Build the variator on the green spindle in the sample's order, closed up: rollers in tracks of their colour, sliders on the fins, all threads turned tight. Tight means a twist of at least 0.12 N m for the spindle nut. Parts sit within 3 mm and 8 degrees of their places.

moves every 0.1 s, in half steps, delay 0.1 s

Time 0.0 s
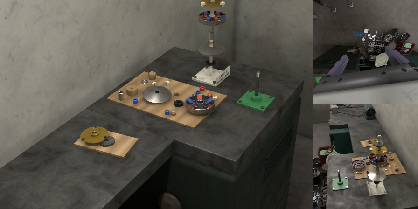C532 R628684478500600499472500404110e660667552

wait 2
R500502500
Re497494506
Re494488510
Re494484510
Re495484512
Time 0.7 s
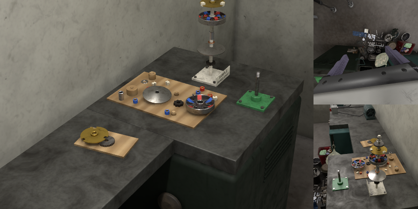C532 R628684478500600500472500404110e659666553

Re494482513
Re492480514
Re492478514
Re492478514
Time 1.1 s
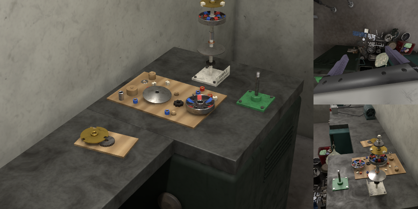C532 R628684478500600499472500404110e658662556

Re492478514
Re493476511
Re493478511
R498500501e493478511
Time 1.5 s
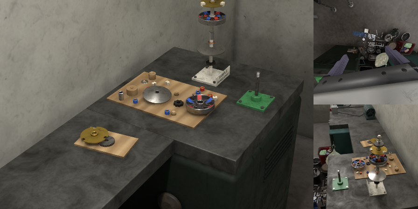C532 R628684478500600500473500404110e657657558

Re493476511
Re494478510
Re495480508
Re494484506
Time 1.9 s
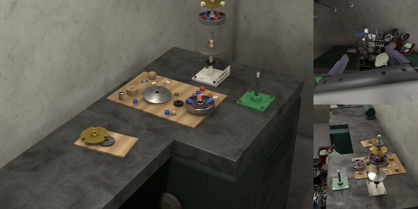C532 R628684478500600500473500404110e655652561

R500498500e496486505
Re497490502
hold
hold
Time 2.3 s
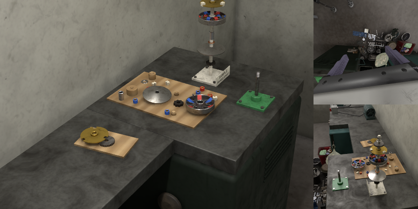C532 R628684478500600500473500404110e654649562

hold
hold
hold
B503498500
B510495500
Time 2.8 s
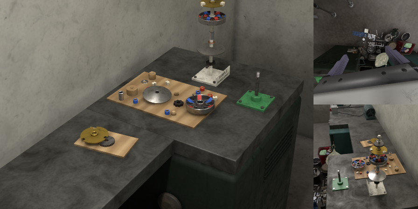C532 R628684478500600500473500404110e654649562

R498500501 B520491500
B529487500
B536483500
B543479500
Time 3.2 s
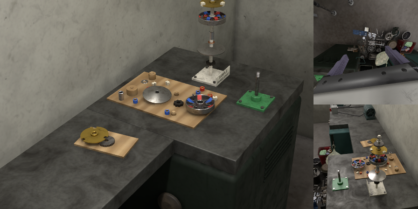C532 R622684484500600500473500404110e648649567

B549476499
B554474499
B557472500
B560471500
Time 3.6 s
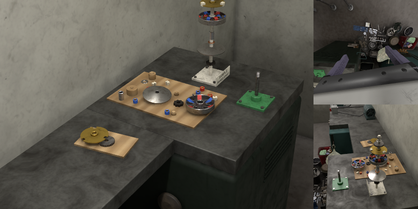C532 R605684499500600500472500404110e630649583

B561471500
B561471499
B560471499
B557473500
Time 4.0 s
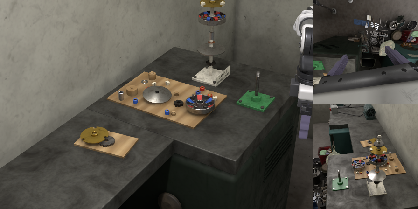C532 R582684519500600499472500404110e608649603

B553475500
B548477500
B543479500
B536483500
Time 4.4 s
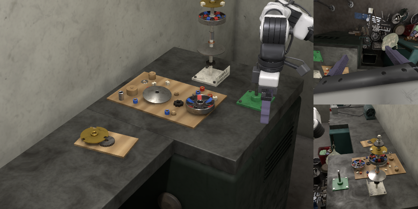C532 R563684536500600499472500404110e589649620

B527487499
B519491499
B510495500
hold
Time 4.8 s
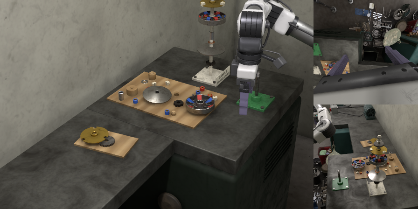C532 R552684546501600499472500404110e578649630

hold
hold
hold
hold
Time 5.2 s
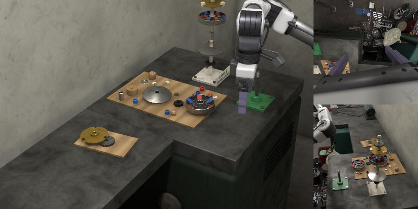C532 R552684546500600499472500404110e578649630

R492510521497504499460
R481520546496510498460
R471530568492516495460
R467536578491518493460
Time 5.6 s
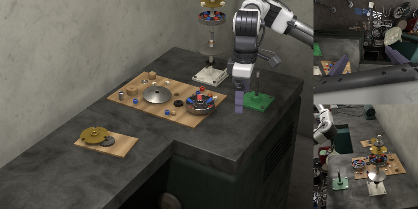C532 R550686551501600498469498405109e578651635

R465540583491518493460
R464540584491518493469
R462540585493520492500
R463538587493520492500
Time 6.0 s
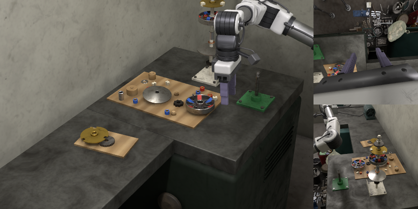C532 R542694569505599491456494410051e582659650

R463538587493518492500
R463540587493518492500
R464540584493518492500
R464538584493520492500
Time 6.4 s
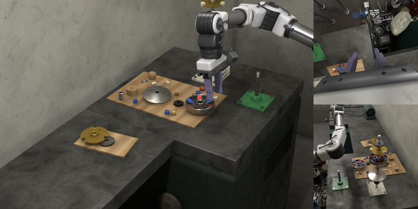C532 R535702585509598485445492417049e588667662

R462538585492520491500
R463540587492518491500
R463540587495518491500
R464538584495518491500
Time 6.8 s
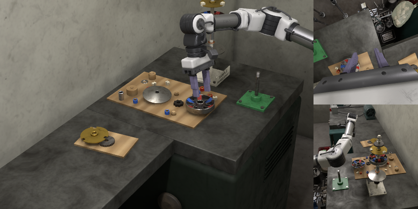C532 R527711604513597477433492427049e592675668

R464538584494518490500
R465540586494518490500
R464540584496518489500
R464538584496518489500
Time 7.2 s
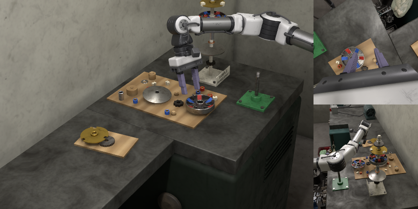C532 R518720625517594470422494438049e593680670

R464538581496516489500
R468538572495514491500
R479540547497510495500
R488538523501506497500
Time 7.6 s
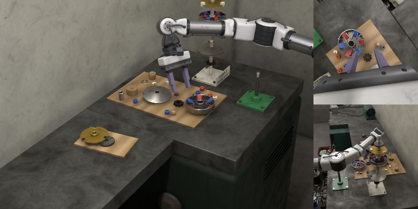C532 R511728641521591465415499447049e588684666

R493522509
hold
R500500500
hold
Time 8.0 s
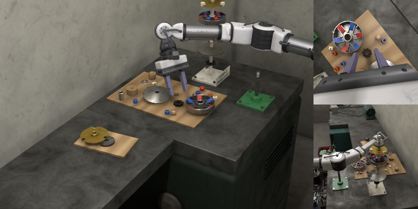C532 R509734646521591463413500451049e587686664

hold
R500504500
R500510500
R500512500
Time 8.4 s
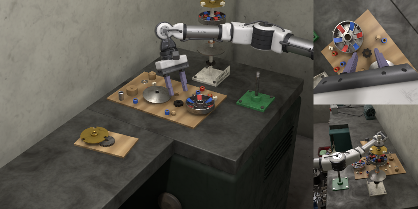C532 R509734646521591463413500451049e587686664

R500512500
R500512500
R500510500
R498510501
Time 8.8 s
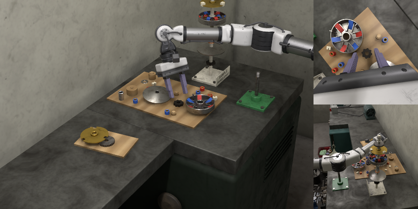C532 R509737646521591463413500451049e587688664

R498512501
R500512500
R501512502
R501512502
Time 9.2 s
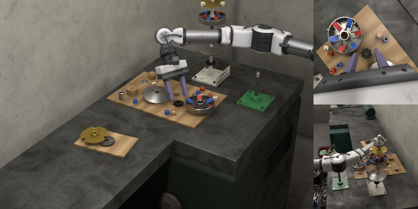C532 R509739646521591463413500451049e587689664

R500512500
R500510500500502500500
R500510500
R500512500
